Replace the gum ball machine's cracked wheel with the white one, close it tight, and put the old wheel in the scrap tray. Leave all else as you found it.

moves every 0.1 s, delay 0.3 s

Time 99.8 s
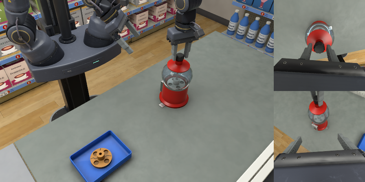C544 R496633456563577487480500402110e393547473 L541643447500600500416500446043e493558503

L499499501500438500500
L499500500500438500500
L499499500500438500500
L499499501500438500500e485504484
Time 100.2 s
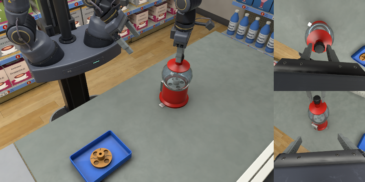C544 R496633456563577487480500402110e393547473 L541643447500600500489500401043e488558498

L499499501500439500500
L498500501500439500500
L499500500500439500500
L499499501500439499500
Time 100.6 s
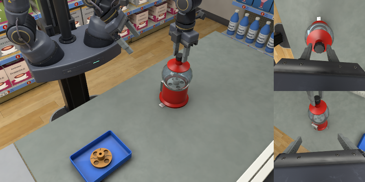C544 R496633456563577487480500402110e393547473 L541643447500600500563500422043e483559494

L499499501500439499500
L498499501500439500500e485511480
L499500501500438500500
L499499500500443500477e486516479
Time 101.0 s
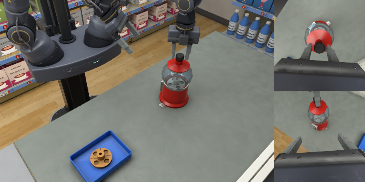C544 R496633456563577487480500402110e393547473 L541643447500600500599500511043e476562486

L499499501500464500500
L499499500
R499499501
L499500501500500500500
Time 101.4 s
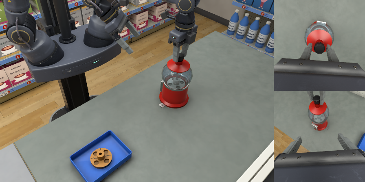C544 R496633456563577487480500402110e393547473 L541643447500600500564500577043e471567479

hold
hold
hold
L499500501500525500500
